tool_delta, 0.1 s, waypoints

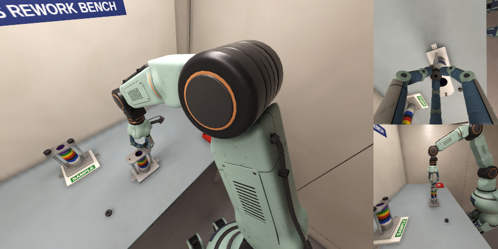R -186 486 364, -1 100 1, -8 1 -100, 19, tips 0 -17 146, 15 9 146, -15 9 146. Base. Camera 1515, 0 70 71, 100 0 0

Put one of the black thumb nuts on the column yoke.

R502500502500500500486t500512495i485491492m515491492 B500500500
